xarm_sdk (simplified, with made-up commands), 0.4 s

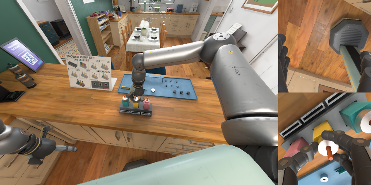R 531 -86 1059, 6 6 -100, 74 66 8, 28, tips 0 -18 144, 23 4 141, 0 28 148, -23 15 144. L 299 361 1039, 0 0 -100, 0 -100 0, 126, tips 0 76 145, 23 -74 147, 0 -74 147, -23 -74 147. Base. Camera 131 -16 1588, 65 -14 -75, -22 -98 0
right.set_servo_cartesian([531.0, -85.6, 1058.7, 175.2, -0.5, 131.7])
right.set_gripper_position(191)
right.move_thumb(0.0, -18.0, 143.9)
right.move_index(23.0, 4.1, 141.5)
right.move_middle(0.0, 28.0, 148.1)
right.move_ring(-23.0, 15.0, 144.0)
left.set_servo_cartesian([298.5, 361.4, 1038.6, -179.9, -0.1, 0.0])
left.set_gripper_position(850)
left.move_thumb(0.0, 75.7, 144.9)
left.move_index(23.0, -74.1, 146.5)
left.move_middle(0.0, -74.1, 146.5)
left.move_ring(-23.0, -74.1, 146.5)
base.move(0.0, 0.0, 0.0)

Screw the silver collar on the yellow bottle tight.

right.set_servo_cartesian([531.1, -83.8, 1059.4, 175.4, -0.6, 105.6])
right.set_gripper_position(93)
right.move_thumb(0.0, 3.1, 134.3)
right.move_index(23.0, 6.6, 142.8)
right.move_middle(0.0, -0.7, 138.2)
right.move_ring(-23.0, 10.3, 142.3)
left.set_servo_cartesian([298.6, 361.7, 1038.4, -179.9, -0.1, 0.0])
base.move(0.2, 0.1, 0.0)
